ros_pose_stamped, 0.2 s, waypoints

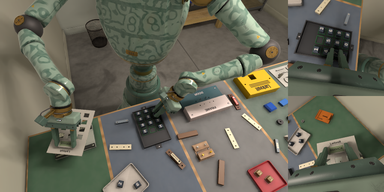R 604 -79 119, 58 15 -80, 25 -97 0, 52. L 326 187 43, 37 -46 -81, -78 -63 0, 15. Base. Camera 704 267 738, -53 -20 -83, -35 94 0
right_pose: {position: {x: 0.6041, y: -0.0791, z: 0.1188}, orientation: {x: -0.942, y: -0.120, z: -0.310, w: 0.040}}
right_gripper: {position: 0.0523}
left_pose: {position: {x: 0.3263, y: 0.1872, z: 0.0431}, orientation: {x: 0.858, y: -0.409, z: 0.279, w: 0.132}}
left_gripper: {position: 0.0153}
base: {forward: 0.0000, left: 0.0000, turn_left: 0.000}

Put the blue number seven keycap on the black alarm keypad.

right_pose: {position: {x: 0.6044, y: -0.0798, z: 0.1191}, orientation: {x: -0.942, y: -0.120, z: -0.310, w: 0.040}}
right_gripper: {position: 0.0423}
left_pose: {position: {x: 0.3267, y: 0.1867, z: 0.0373}, orientation: {x: 0.856, y: -0.410, z: 0.284, w: 0.134}}
left_gripper: {position: 0.0096}
base: {forward: 0.0001, left: 0.0000, turn_left: -0.001}
